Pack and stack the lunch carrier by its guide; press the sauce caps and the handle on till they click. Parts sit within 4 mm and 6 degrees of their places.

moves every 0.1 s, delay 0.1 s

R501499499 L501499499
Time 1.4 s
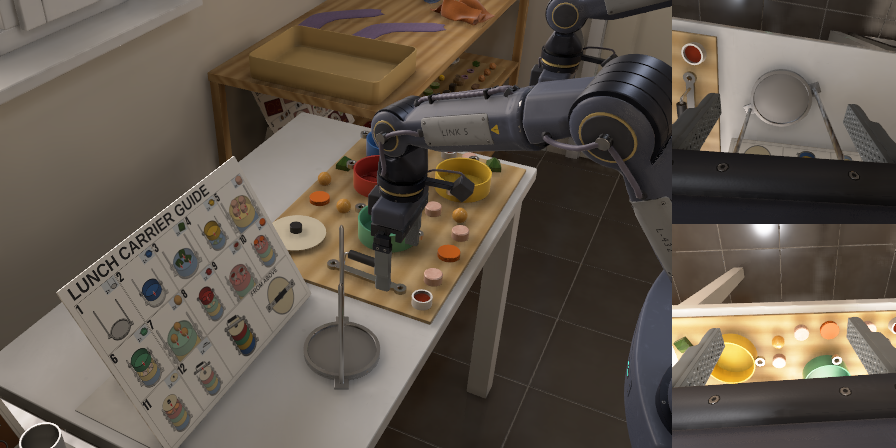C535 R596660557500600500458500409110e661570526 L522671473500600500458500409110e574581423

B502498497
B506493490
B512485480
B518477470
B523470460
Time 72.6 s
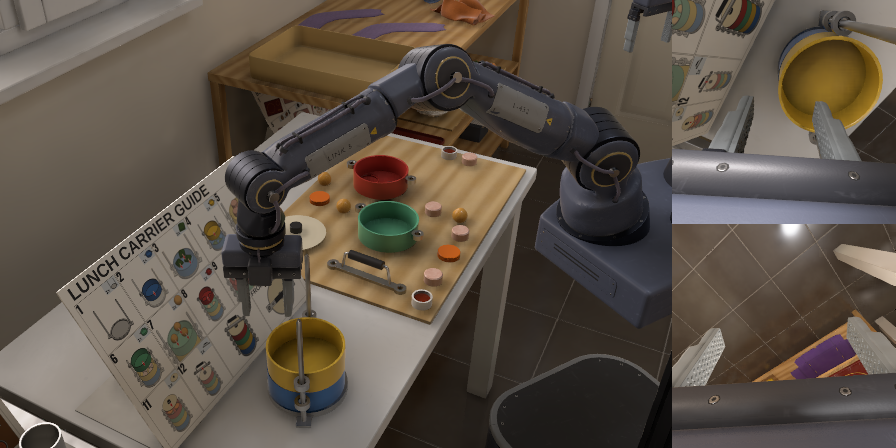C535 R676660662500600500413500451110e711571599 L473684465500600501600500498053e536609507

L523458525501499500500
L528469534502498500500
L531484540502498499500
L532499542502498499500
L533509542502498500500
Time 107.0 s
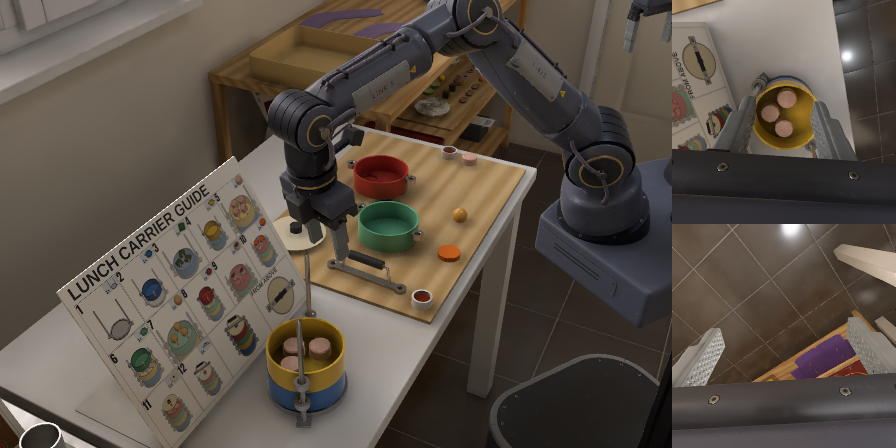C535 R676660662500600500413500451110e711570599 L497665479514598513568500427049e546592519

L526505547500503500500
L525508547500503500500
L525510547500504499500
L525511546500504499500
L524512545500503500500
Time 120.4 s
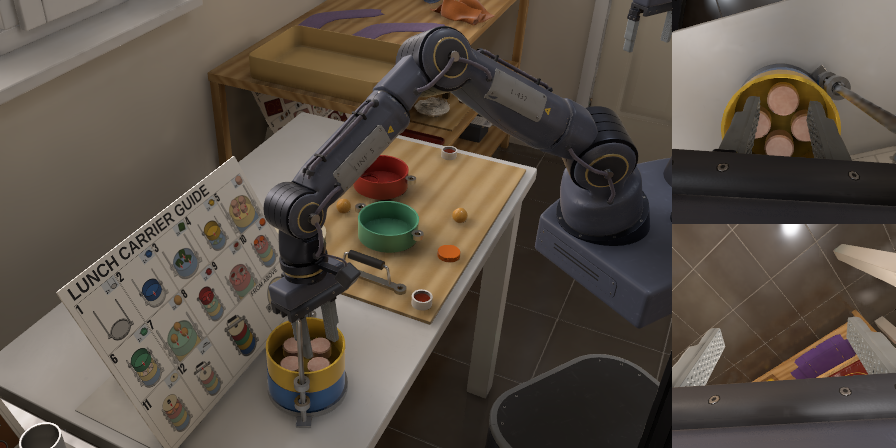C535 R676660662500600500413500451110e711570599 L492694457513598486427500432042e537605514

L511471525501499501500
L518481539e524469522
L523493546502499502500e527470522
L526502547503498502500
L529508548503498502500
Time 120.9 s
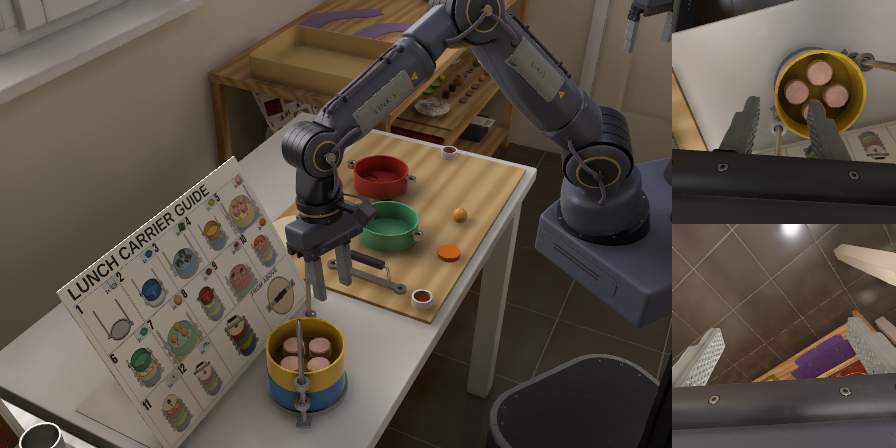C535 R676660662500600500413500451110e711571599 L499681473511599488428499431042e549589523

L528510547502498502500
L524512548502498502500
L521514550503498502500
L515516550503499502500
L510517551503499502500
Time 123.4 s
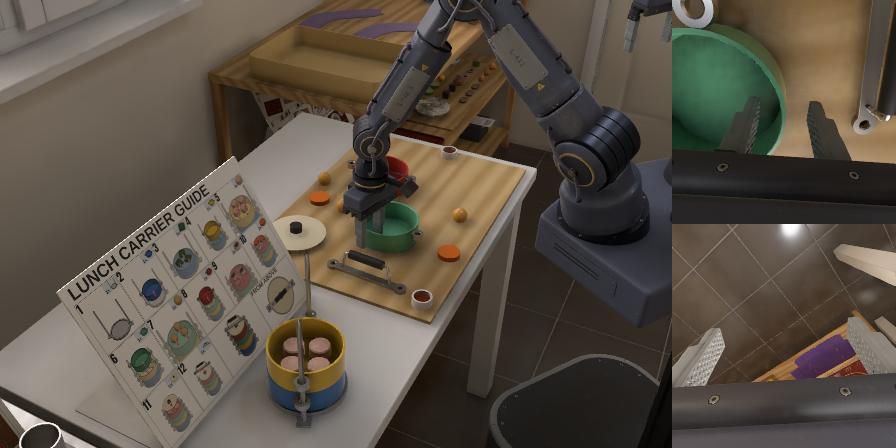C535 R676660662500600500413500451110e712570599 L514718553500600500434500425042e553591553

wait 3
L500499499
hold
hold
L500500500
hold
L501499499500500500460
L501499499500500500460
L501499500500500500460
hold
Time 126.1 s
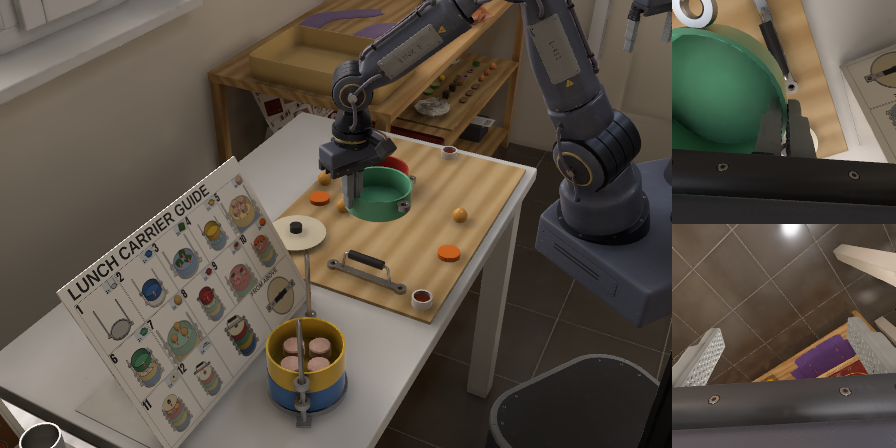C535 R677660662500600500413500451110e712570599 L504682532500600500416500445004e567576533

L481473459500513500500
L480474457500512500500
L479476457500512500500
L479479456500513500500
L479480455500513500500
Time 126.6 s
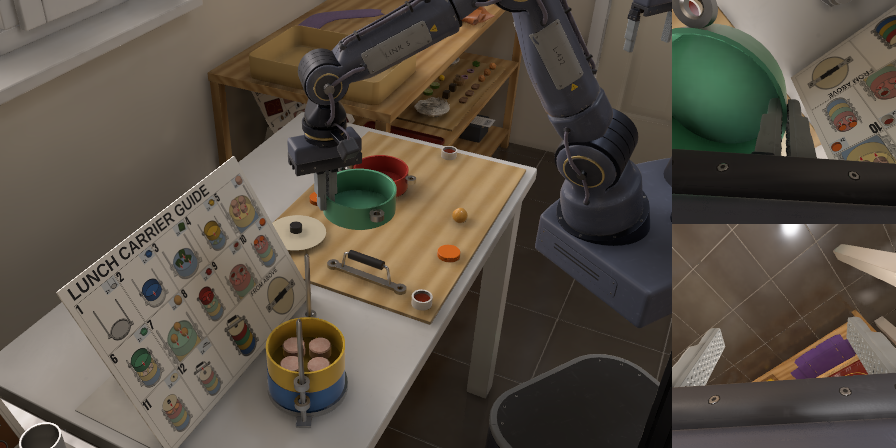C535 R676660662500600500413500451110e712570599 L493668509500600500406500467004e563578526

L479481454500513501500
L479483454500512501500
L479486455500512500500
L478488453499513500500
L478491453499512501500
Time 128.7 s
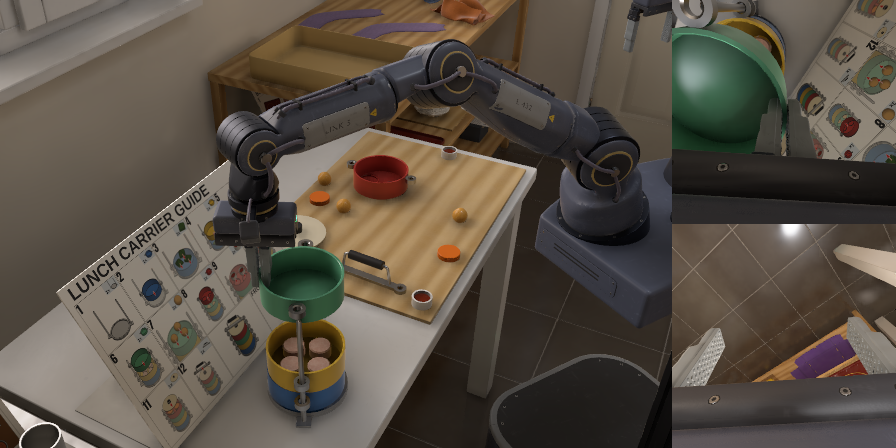C535 R676660662500600500413500451110e711570599 L471673464500600500400500505004e537608506

L501517500
L501524500
L502529500
L502532500
L501528499
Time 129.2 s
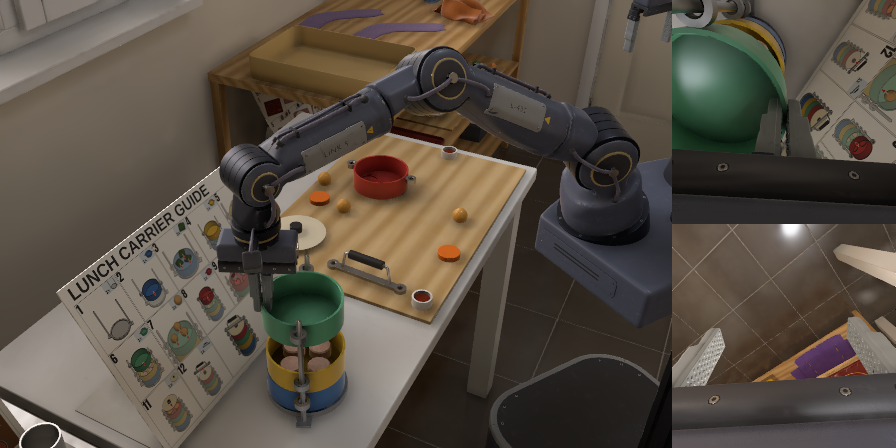C535 R676660662500600500413500451110e711570599 L471685464500600500400500505004e535611507

L502524499
L502516499
L501509500
L501503500
hold
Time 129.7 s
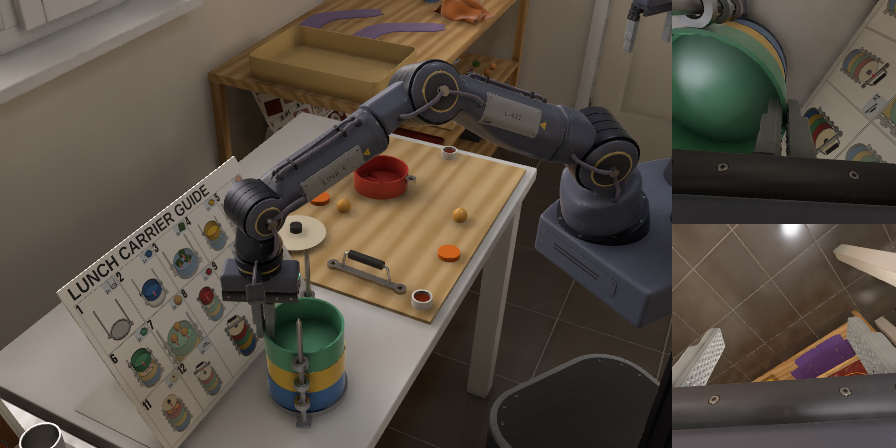C535 R676660662500600500413500451110e711570599 L471697464500600500400500505004e532616507

hold
L502500500500500501540
L502500500500500500540
L501500500500500500540
L501500500500500500540
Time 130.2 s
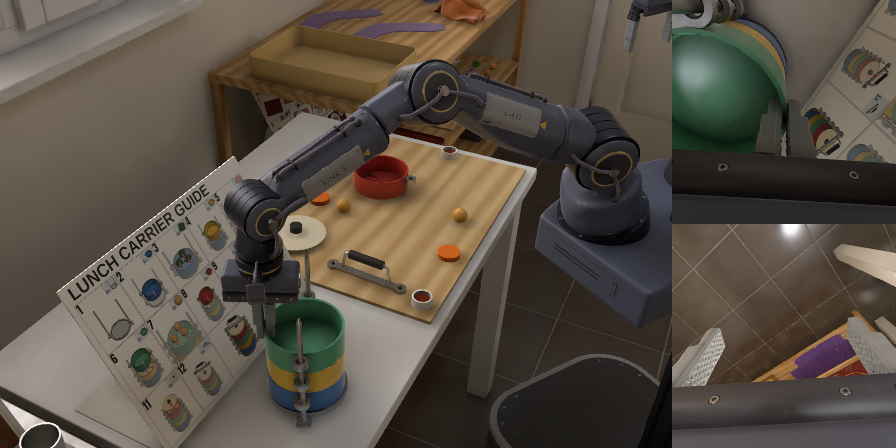C535 R676660662500600500413500451110e711570599 L471697464500600500400500505006e532616507

L501499500500500500536
hold
hold
hold
L501493499
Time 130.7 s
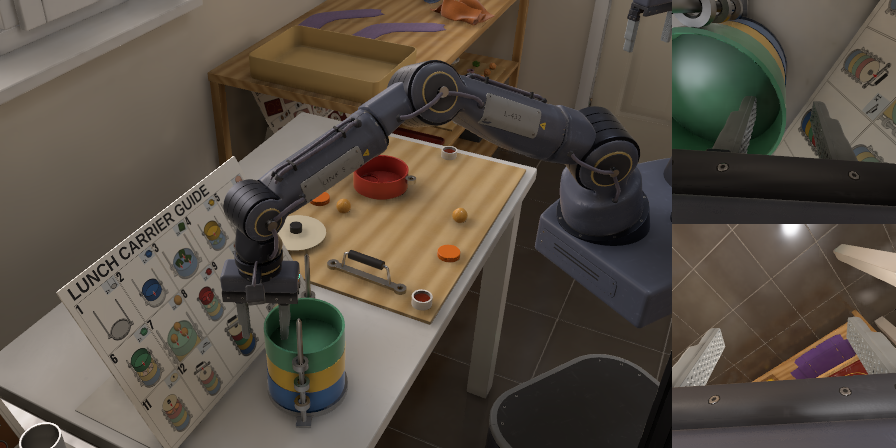C535 R676660662500600500413500451110e711570599 L471698464500600500400500505049e532616507

L501481499
L502467500
L502456500
L502454506
L505460516
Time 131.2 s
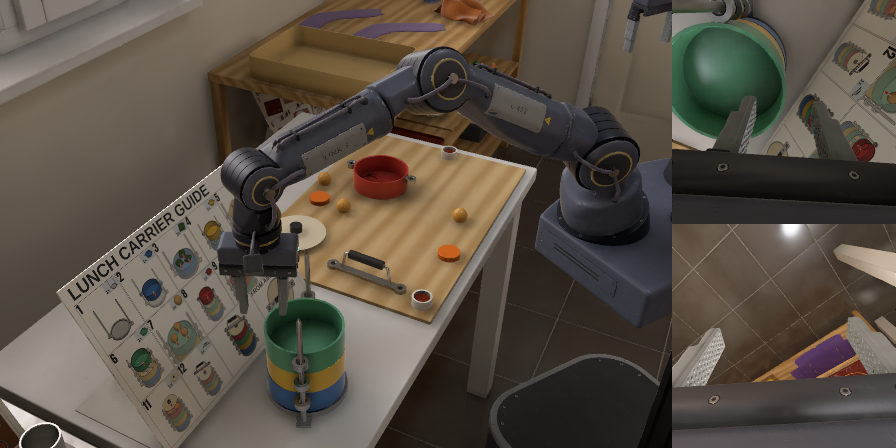C535 R676660662500600500413500451110e711570599 L471682464500600500400500505049e535611507

L506471530500499500500e511476522
L507480542e513474529
L506487550500499500500e514476529
L505493552500498500500
L504498553501498500500
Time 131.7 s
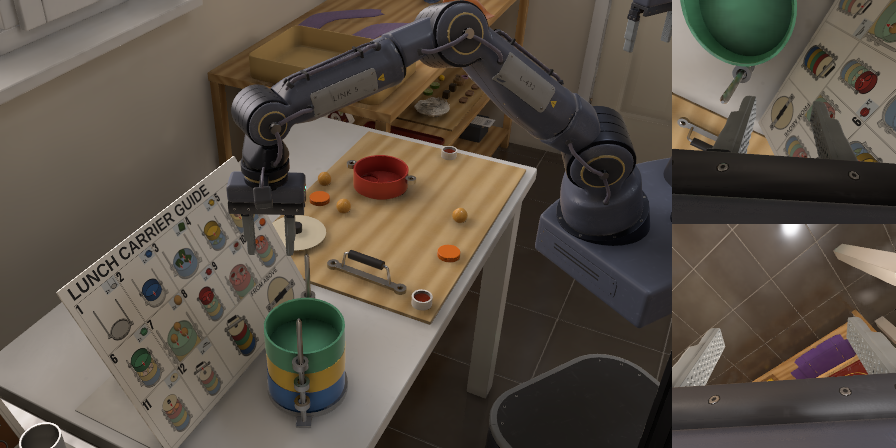C535 R676660662500600500413500451110e711570599 L474670485500600499400500503049e542598519

L502502553501498500500
L502505552
L503507552500499500500
L505508551500498500500
L508510551
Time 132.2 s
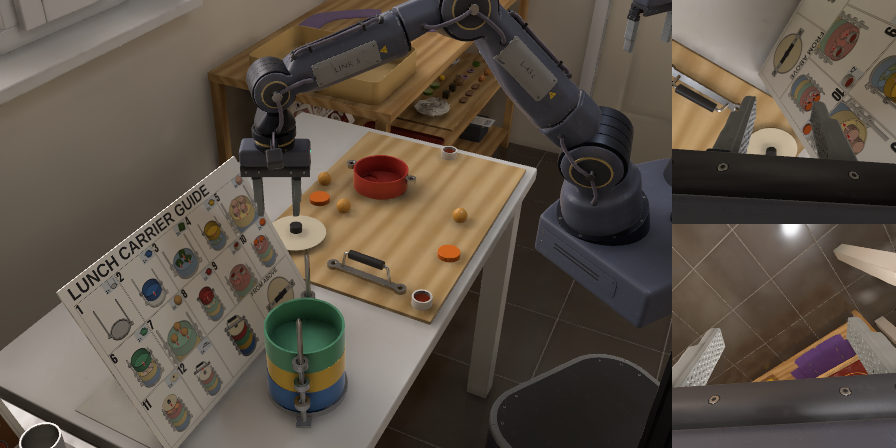C535 R676660662500600500413500451110e711570599 L474673514499600500400499500049e547591531

L511512551500498500500e507497523
L514514549500498500500e508497523
L517516547e508497520
L519517545501499500500e508497519
L521518544501498500500
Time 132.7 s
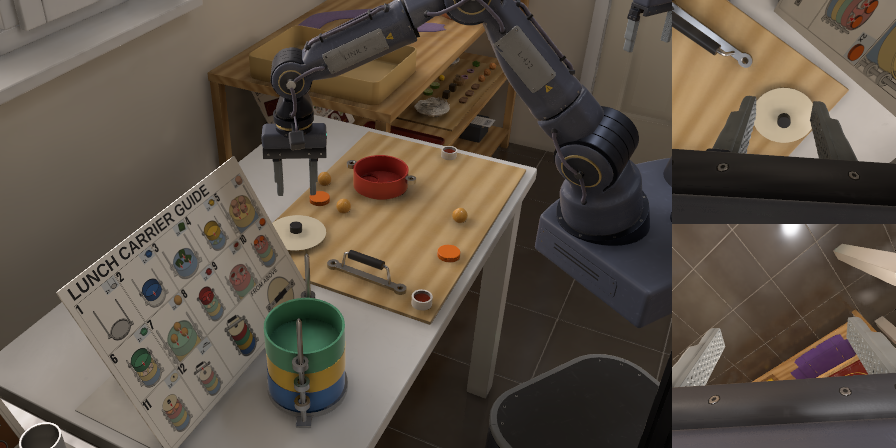C535 R676660662500600500413500451110e712570599 L481681542500600499400500497049e552589542

L522520544500498500500
L523522543500498500500
L523524542
L522525541500499500500
L520527540500498500500
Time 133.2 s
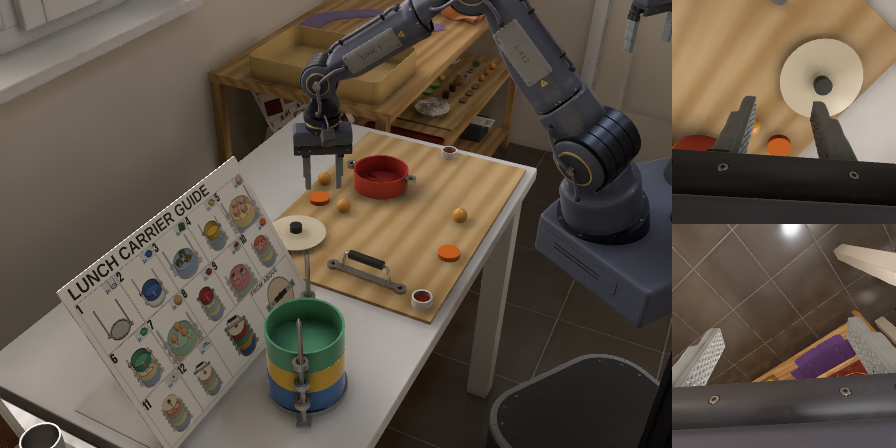C535 R677660662500600500413500451110e712570599 L493694566500600500400500493049e556589553

L518530539
L516532538501499500500
L513530533501499500500
L509523525e500518521
L505516516
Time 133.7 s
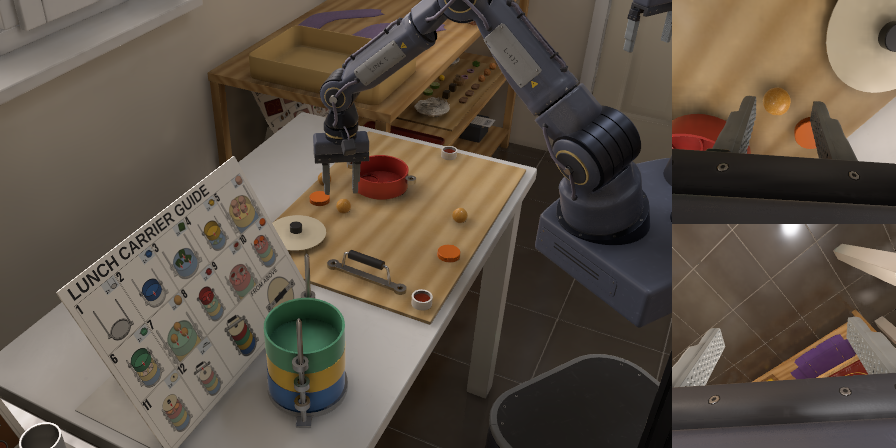C535 R677660662500600500413500451110e712570599 L501710586500600500400500491049e556597566

L502506506
hold
hold
hold
L501512499
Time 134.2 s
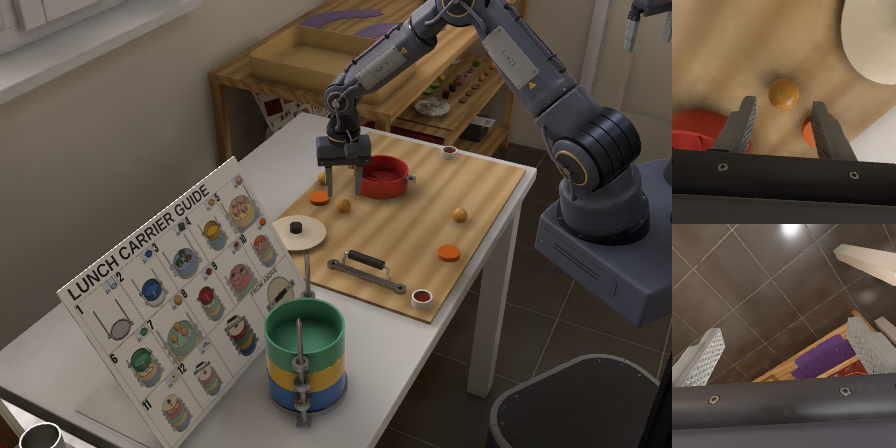C535 R677660662500600500413500451110e712571599 L501713588500600500400500491049e556600570

L501523499
L500523500
L500516500
L501508499500500500500
hold
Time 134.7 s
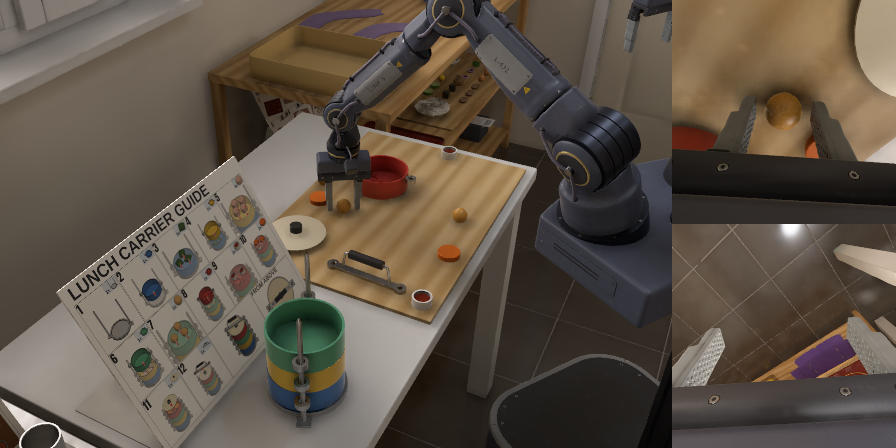C535 R677660662500600500413500451110e712571599 L501723588500600500400500491049e552606572

hold
hold
L500499499500500500479
hold
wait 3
L501499500500500500494
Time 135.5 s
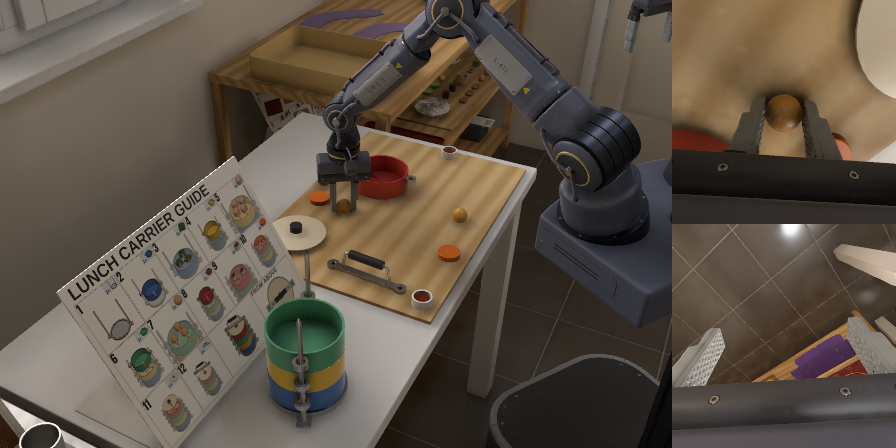C535 R677660662500600500413500451110e712571599 L501723588500600500400500491031e552606572

hold
hold
L500492499
L500480498
L500469495
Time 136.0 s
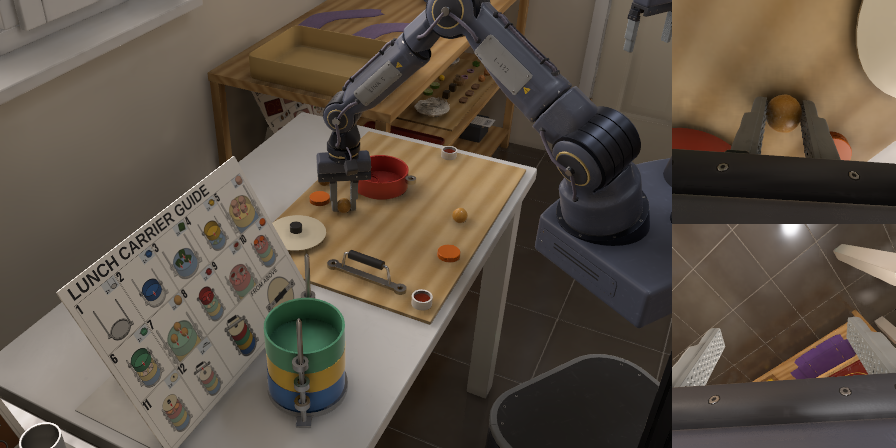C535 R676660662500600500413500451110e712571599 L501722588500600500400500491030e553606572

L500464489500499500500
L500464483
L499466478500498500500e509479485
L498470473e508481484
L498473471500498500500
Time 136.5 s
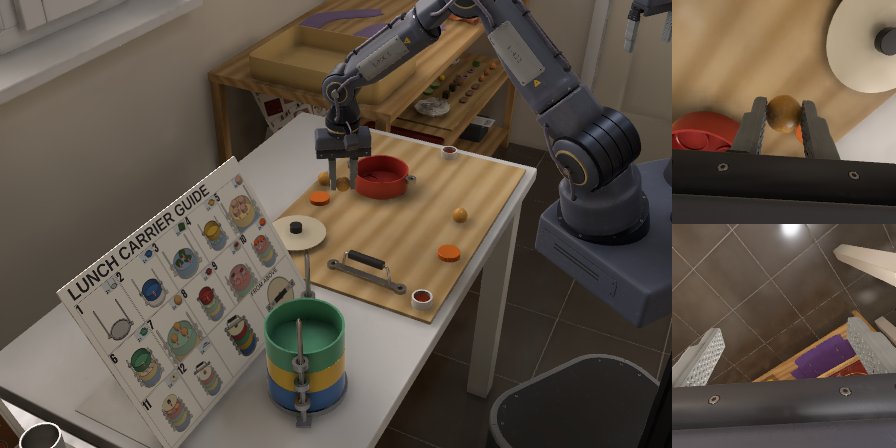C535 R677660662500600500413500451110e712570599 L501704582500600500401500489030e558594564

L497475467500498500500
L497476465500497499500
L497478465500497500500
L497480464500498500500
L497482464500498500500
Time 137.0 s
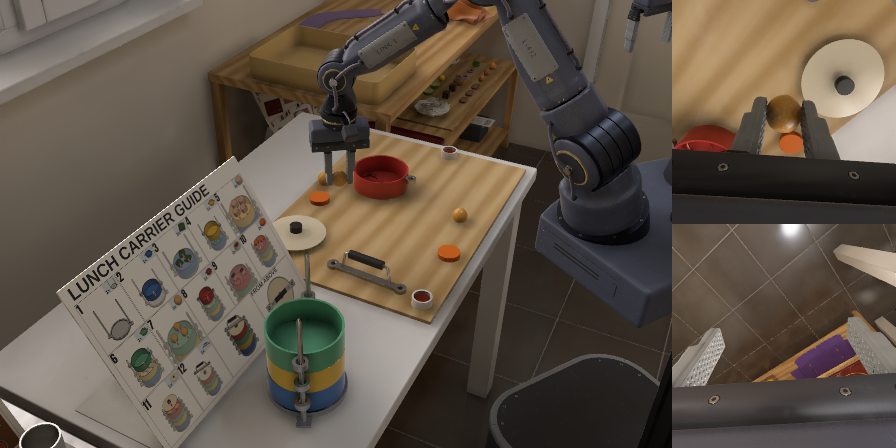C535 R677660662500600500413500451110e712570599 L499690564500600500401500485030e561584552

L497482462499498500500
L497484463499497500500
L497484461500497500500
L497485462500498500500e503495485
L497486462500498500500e502497487
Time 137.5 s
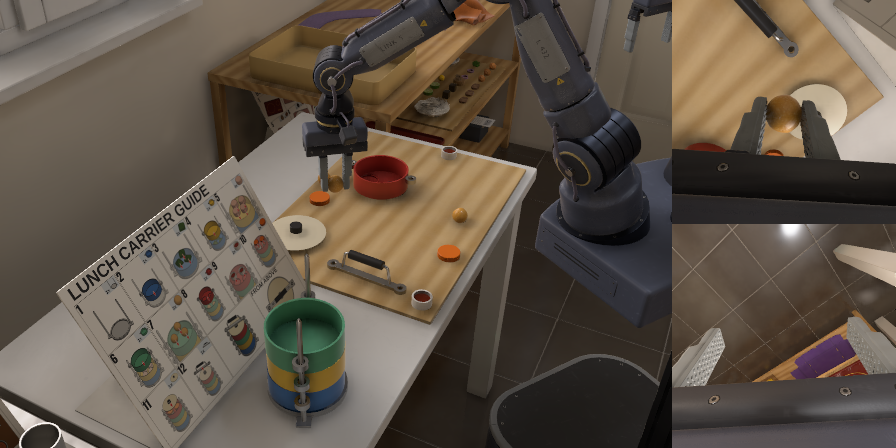C535 R677660662500600500413500451110e712570599 L497681544500600500402500480030e563580541

L497487462500498500500e501497487
L497488461500497500500
L497488460500497500500
L497489460500498500500
L497489460499498500500
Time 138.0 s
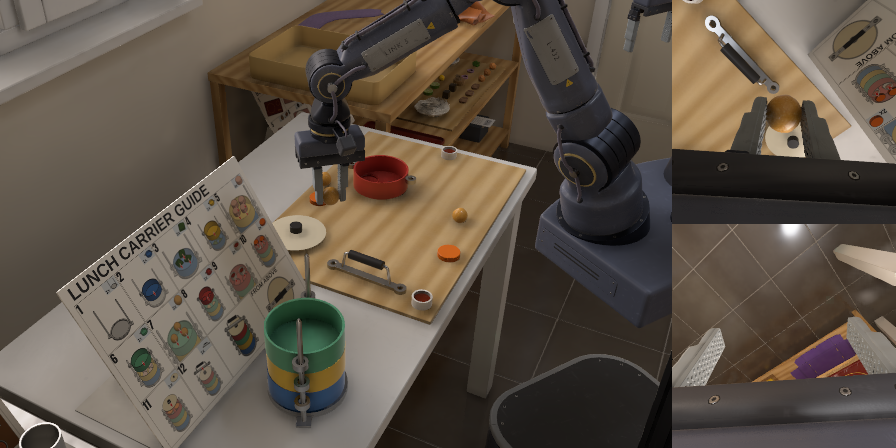C535 R676660662500600500413500451110e712570599 L496675523500600500403500476030e564578533

L497489460499497500500
L497490460500497500500
L497491460500498500500
L497492460500498500500
L497492459500497500500
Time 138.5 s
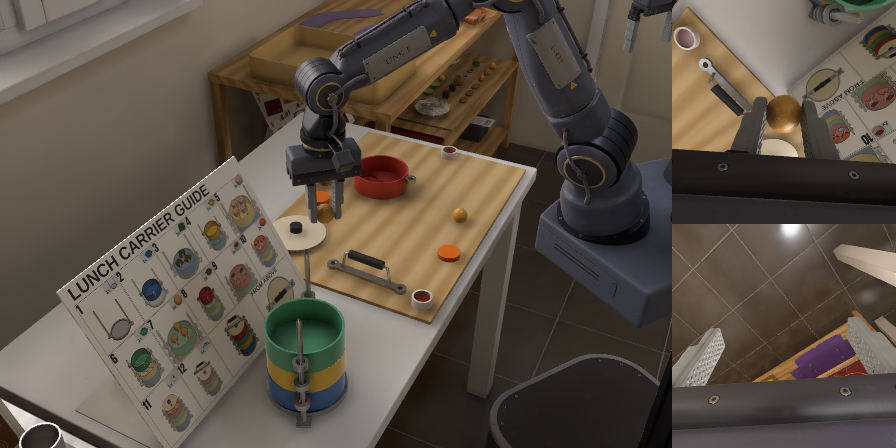C535 R676660662500600500413500451110e711570599 L494669502500600500404500472030e561580527

L497493460
L497494460499498501500
L497495459499497501500
L497495460
L497496460500498500500
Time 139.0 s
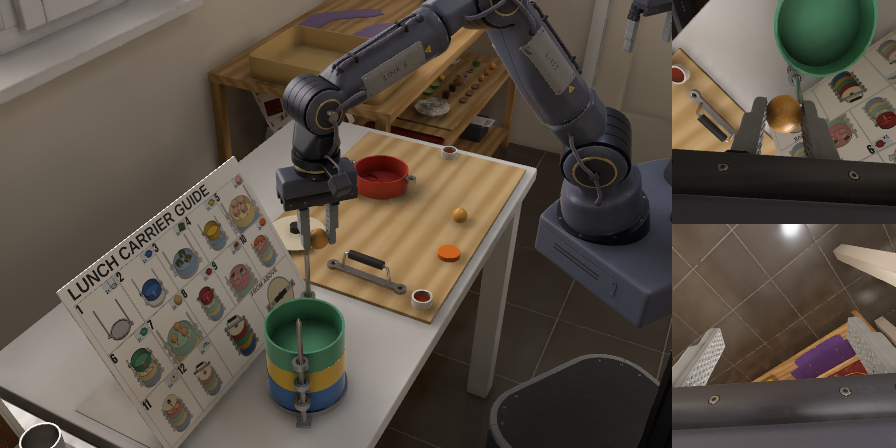C535 R676660662500600500413500451110e711570599 L492666479500600500406500467030e554585522

L497498459e482519485
L498500462e483520484
L498502468
L499502478500499501500
L500501490
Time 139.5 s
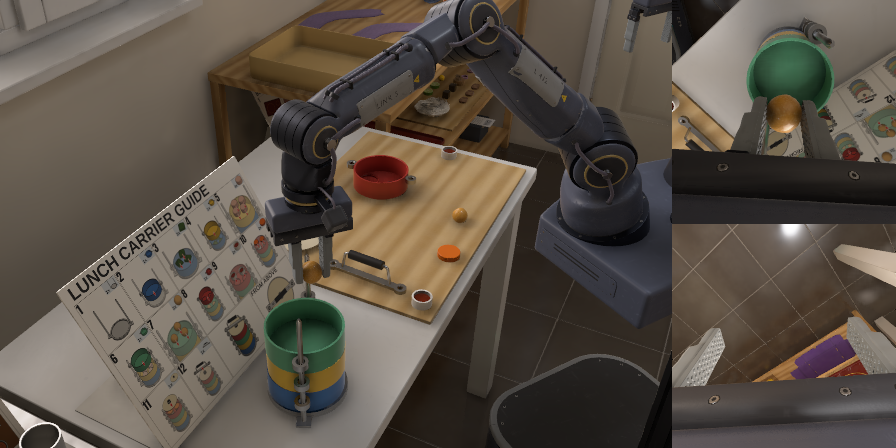C535 R676660662500600500413500451110e712571599 L490666459501600500406500465030e545595513

hold
hold
hold
hold
L502513500
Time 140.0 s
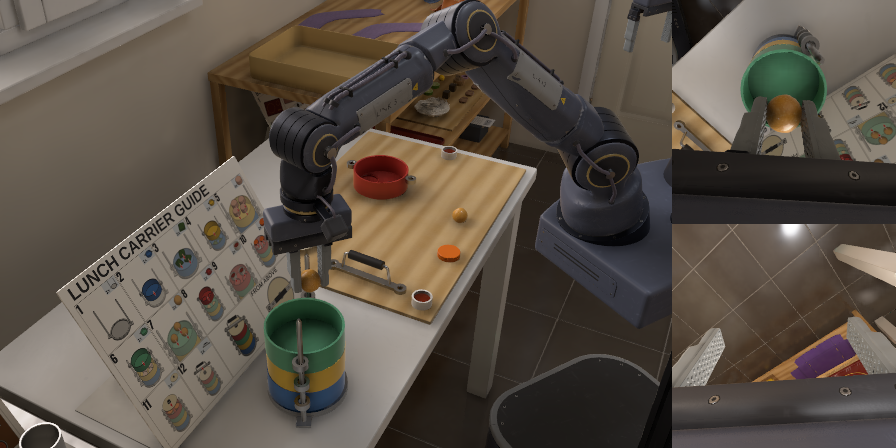C535 R676660662500600500413500451110e712571599 L490666456500600500406500465030e544596512

L502527500
L501537500
L501541499500500500500
L501543500
L501541500
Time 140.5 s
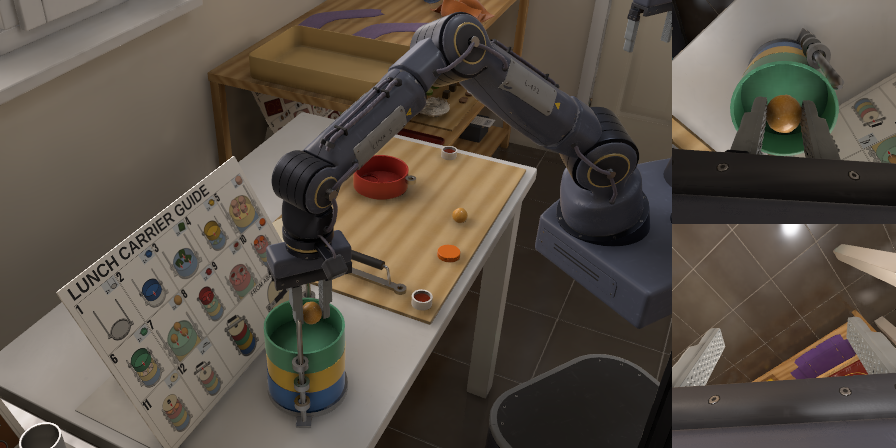C535 R676660662500600500413500451110e712571599 L490684456500600500406500465030e541600511

L501535500e489516500
L502527499
L501518500
L502511500
L501504500
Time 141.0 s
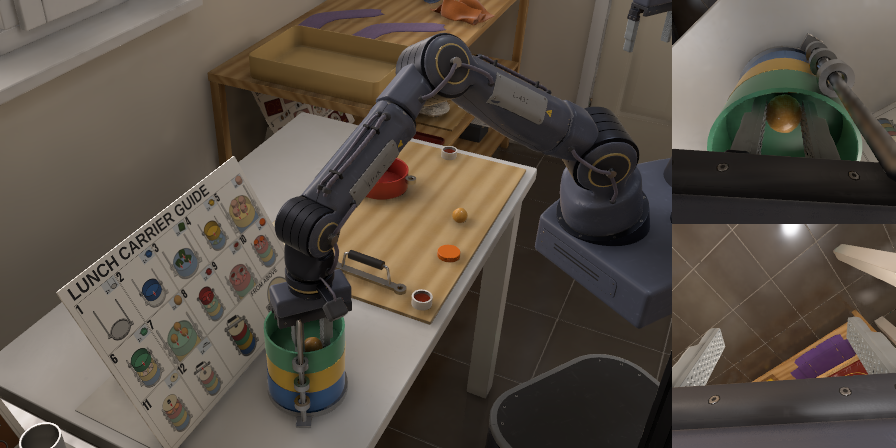C535 R676660662500600500413500451110e711571599 L490700457500600500406500465030e536608510

hold
L501500500
hold
L501500500500500500515
L501500500500500500510
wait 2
L501497500
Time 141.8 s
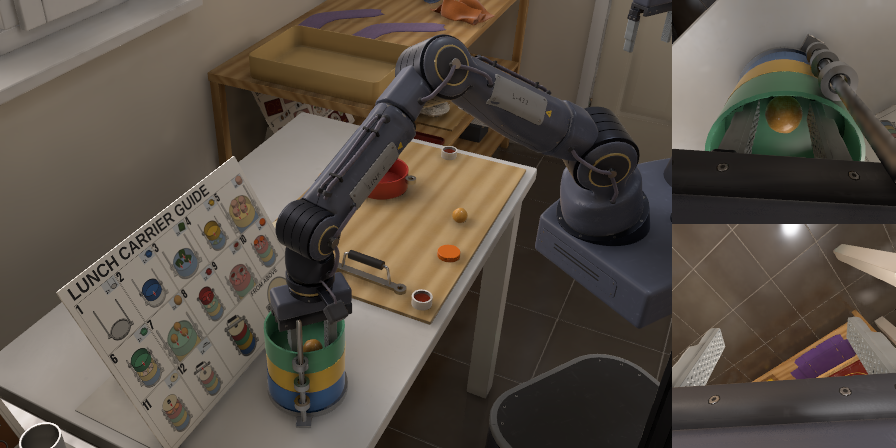C535 R676660662500600500413500451110e711571599 L490701457500600500406500465045e536608510

L501486500
L501472500
L502458500
L503449503
L508449513500498500500
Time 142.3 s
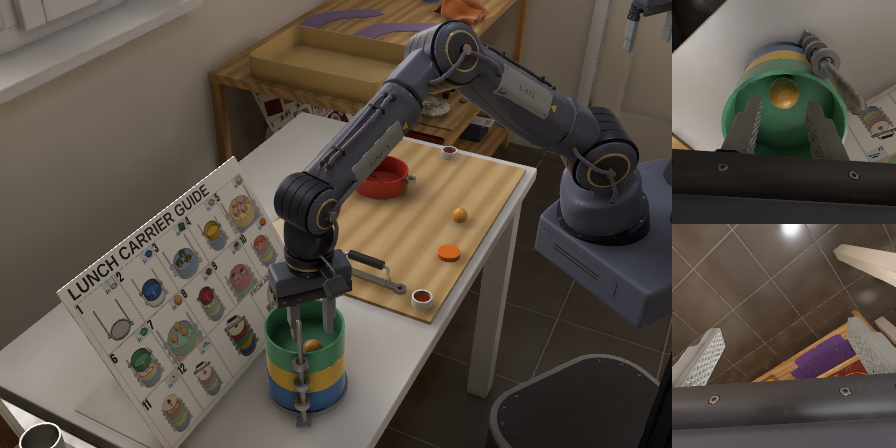C535 R676660662500600500413500451110e711571599 L490687457500600500406500465040e539603511

L512456525500497500500e521470519
L512466538500495500500
L510476548501494500500
L506486552501493499500
L502492554500492499500
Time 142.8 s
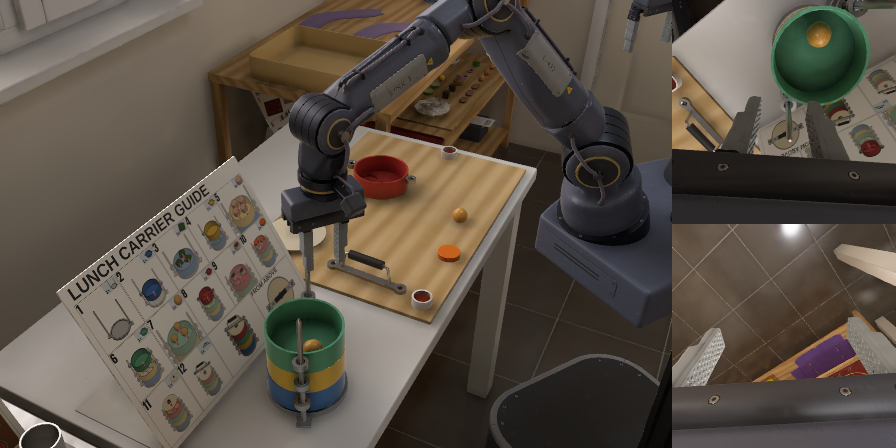C535 R676660662500600500413500451110e711570599 L494668476499600500410499457040e552587521

L498497556500492499500
L496500557500492500500
L496502556500492500500e508495520
L497504556501492500500
L499506556501492500500
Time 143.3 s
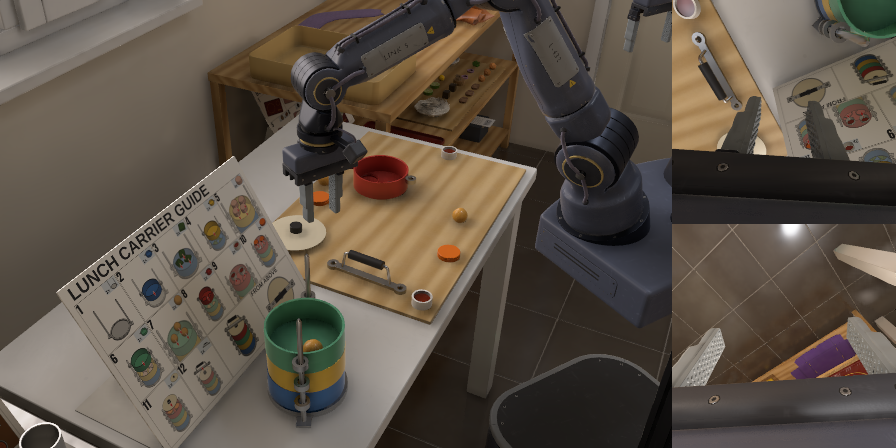C535 R676660662500600500413500451110e711570599 L492668506500600499417500444040e560580530

L503508553500492500500
L510510554500492500500
L517512551501492500500
L525514547501492500500e516494516
L533515541501492500500e519493514
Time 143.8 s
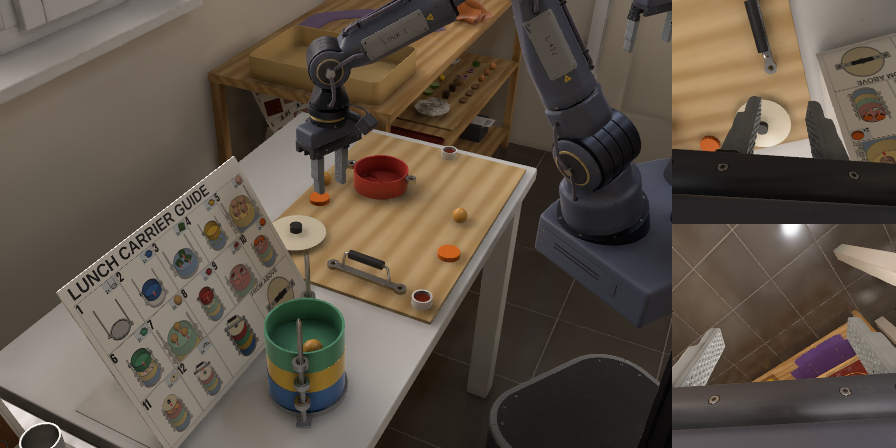C535 R676660662500600500413500451110e712570599 L497674535500600500427500432040e565578540

L539516535500492500500
L544517530500492500500
L547518525501492500500
L548518522501492500500
L549519520500492499500
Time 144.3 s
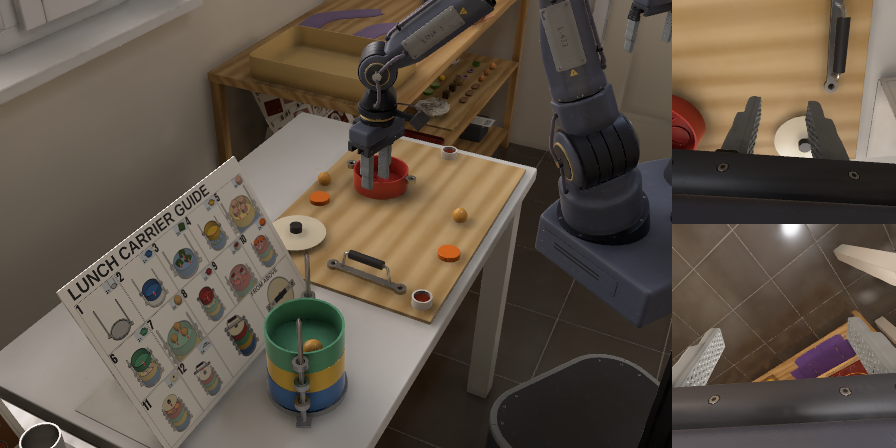C535 R677660662500600500413500451110e712570599 L519684553500600500438500421040e577573544

L549520519500492499500e519497512
L549522518500492500500e519499516
L547523519500492500500e516501518
L546525521500493500500e513504522
L543527522501493500500e510507527
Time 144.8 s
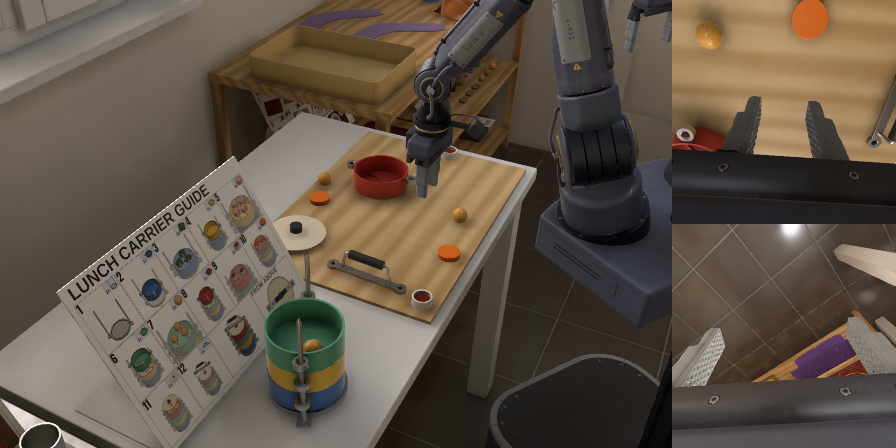C535 R677660662500600500413500451110e712571599 L545696564500600500451499413040e587572551

L539529525501494499500
L533530526500496499500
L525527523
L516520518501499500500
L507511510
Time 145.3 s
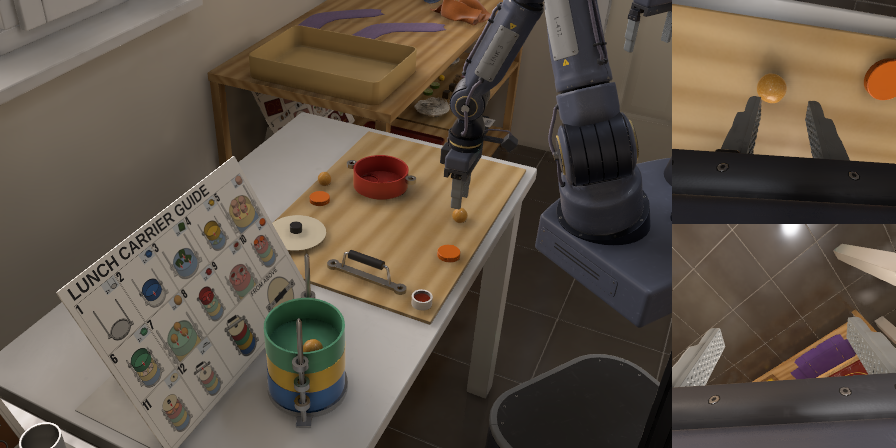C535 R677660663500600500413500451110e712570599 L563711577500600499458499409040e590579568

L502503503
hold
hold
hold
hold
hold
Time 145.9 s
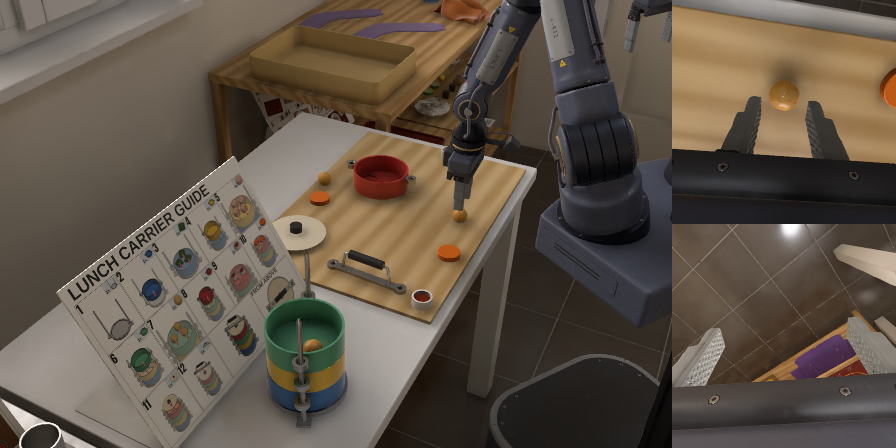C535 R677660662500600500413500451110e712570599 L564713579500600500459500409040e589581570

L499500499
hold
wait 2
L500512500500500500508
L500523500
L499523499
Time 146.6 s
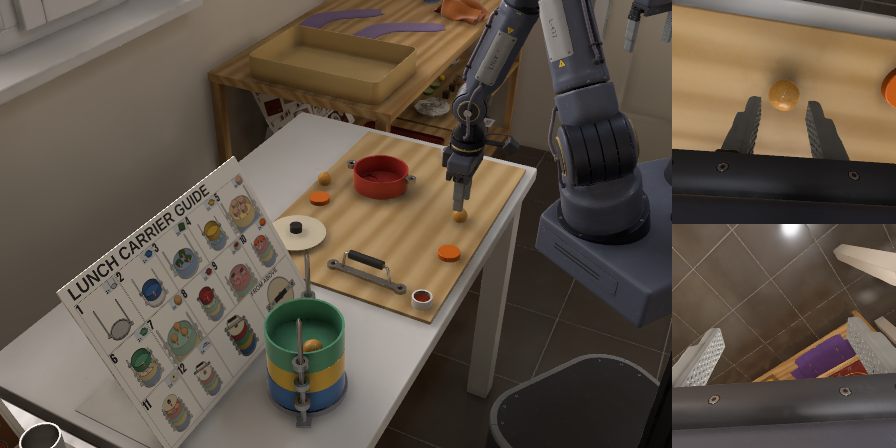C535 R677660662500600500413500451110e712570599 L564715579500600500459500409040e587582572

L500516499
L500508499
L500502499
hold
hold
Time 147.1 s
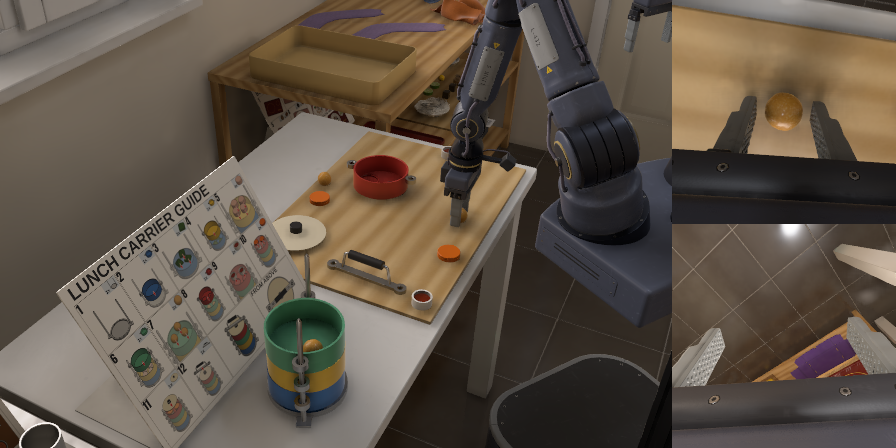C535 R677660662500600500413500451110e712570599 L563723579500600500459500409048e579587575

hold
hold
L501499499500500500479
hold
hold
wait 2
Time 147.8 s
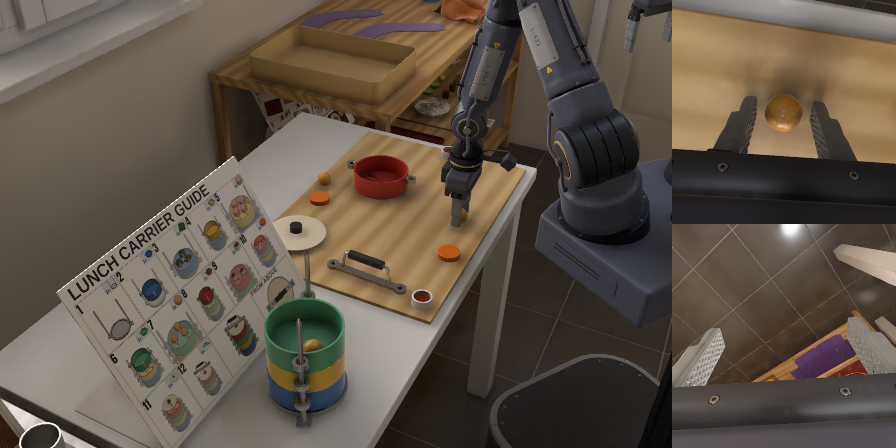C535 R677660662500600500413500451110e712570599 L563723579500600500459500409042e579587575

hold
hold
hold
L499493499500500500497
L499480499
L498469496
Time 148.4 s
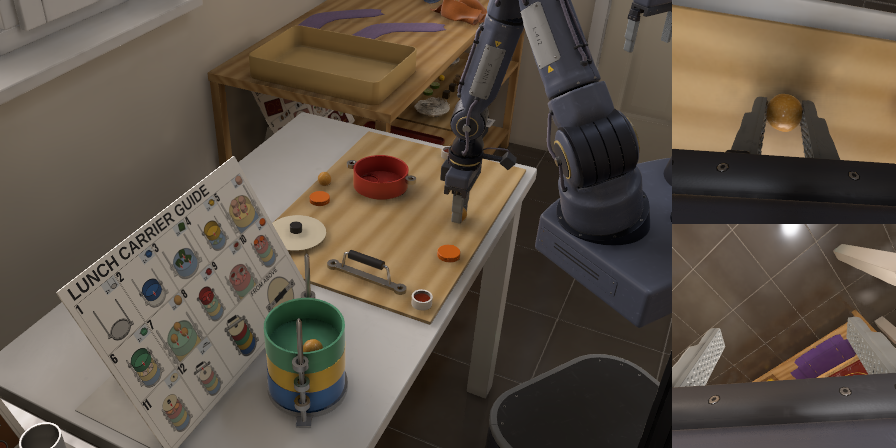C535 R677660662500600500413500451110e712570599 L563721579500600500459500409029e580587575

L494465491
L488465486500499500500
L483467483500498500500
L478472482500498500500
L474475482500498500500
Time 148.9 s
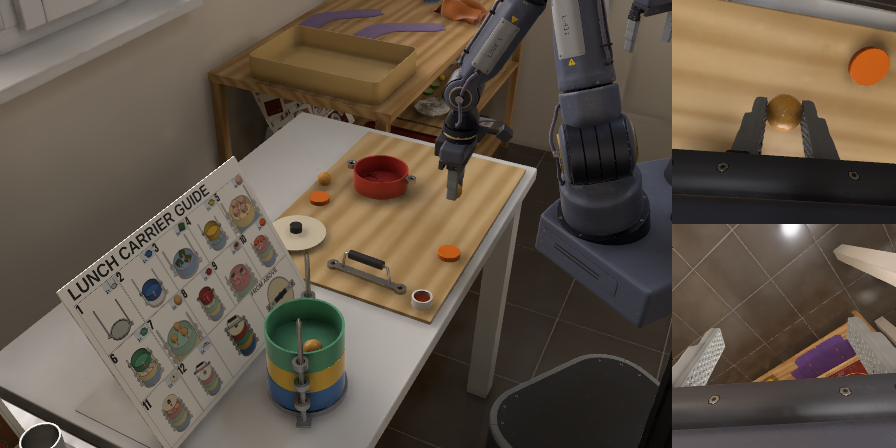C535 R677660662500600500413500451110e712570599 L557702573500600500460500408029e591575562

L470477482500497500500e499494485
L468479483499497500500
L466481485499497500500
L465483487500497500500
L464485488500497501500
